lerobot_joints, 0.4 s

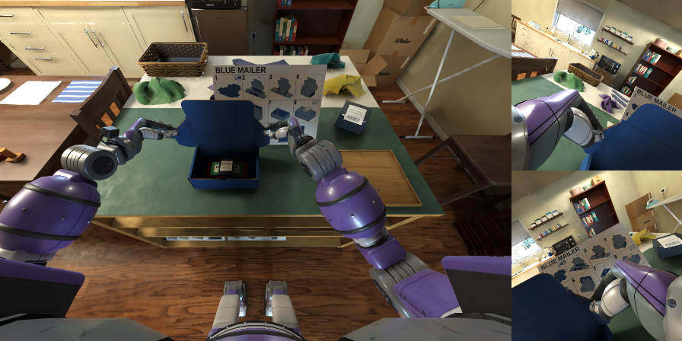R joints 22 21 -27 119 4 -51 91, 499 -40 192, 43 75 -50, 87 -50 0, 0, tips 15 39 124, 18 51 124, 4 52 124, -12 51 121. L joints 8 45 0 112 49 -33 68, 496 260 193, 45 -74 -50, -86 -52 0, 0, tips 15 -39 124, 18 -52 125, 4 -52 124, -12 -50 121. Torso joints 515. Base. Head 0 57. Camera 101 0 577, 54 0 -84, 0 -100 0
{"right_j1.pos": 21.5, "right_j2.pos": 21.0, "right_j3.pos": -26.7, "right_j4.pos": 118.7, "right_j5.pos": 3.9, "right_j6.pos": -51.3, "right_j7.pos": 91.3, "right_grip.pos": 0, "right_thumb_x.pos": 14.6, "right_thumb_y.pos": 38.8, "right_thumb_z.pos": 123.9, "right_index_x.pos": 18.0, "right_index_y.pos": 51.1, "right_index_z.pos": 124.1, "right_middle_x.pos": 4.2, "right_middle_y.pos": 51.8, "right_middle_z.pos": 124.4, "right_ring_x.pos": -12.1, "right_ring_y.pos": 51.0, "right_ring_z.pos": 120.9, "left_j1.pos": 7.7, "left_j2.pos": 45.5, "left_j3.pos": -0.5, "left_j4.pos": 112.0, "left_j5.pos": 48.8, "left_j6.pos": -33.2, "left_j7.pos": 67.6, "left_grip.pos": 0, "left_thumb_x.pos": 14.6, "left_thumb_y.pos": -39.1, "left_thumb_z.pos": 123.9, "left_index_x.pos": 18.3, "left_index_y.pos": -51.6, "left_index_z.pos": 124.7, "left_middle_x.pos": 4.1, "left_middle_y.pos": -52.1, "left_middle_z.pos": 124.0, "left_ring_x.pos": -12.1, "left_ring_y.pos": -49.7, "left_ring_z.pos": 121.2, "t1.pos": 515.3, "forward.pos": 0.0, "left.pos": 0.0, "turn_left.pos": 0.0, "pan.pos": 0.0, "tilt.pos": 57.2}

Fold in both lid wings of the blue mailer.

{"right_j1.pos": 15.8, "right_j2.pos": 10.7, "right_j3.pos": -30.3, "right_j4.pos": 121.0, "right_j5.pos": -17.6, "right_j6.pos": -57.4, "right_j7.pos": 99.4, "right_grip.pos": 0, "right_thumb_x.pos": 17.3, "right_thumb_y.pos": 61.9, "right_thumb_z.pos": 113.9, "right_index_x.pos": 19.3, "right_index_y.pos": 38.5, "right_index_z.pos": 118.5, "right_middle_x.pos": 4.8, "right_middle_y.pos": 45.9, "right_middle_z.pos": 120.5, "right_ring_x.pos": -12.1, "right_ring_y.pos": 49.0, "right_ring_z.pos": 119.9, "left_j1.pos": 2.8, "left_j2.pos": 29.6, "left_j3.pos": 3.7, "left_j4.pos": 122.0, "left_j5.pos": 24.7, "left_j6.pos": -42.9, "left_j7.pos": 78.0, "left_grip.pos": 0, "left_thumb_x.pos": 15.8, "left_thumb_y.pos": -62.0, "left_thumb_z.pos": 114.0, "left_index_x.pos": 19.8, "left_index_y.pos": -38.4, "left_index_z.pos": 118.7, "left_middle_x.pos": 4.1, "left_middle_y.pos": -47.9, "left_middle_z.pos": 121.9, "left_ring_x.pos": -11.6, "left_ring_y.pos": -47.3, "left_ring_z.pos": 120.2, "t1.pos": 515.7, "forward.pos": 0.0, "left.pos": 0.1, "turn_left.pos": 0.0, "pan.pos": 0.0, "tilt.pos": 57.2}
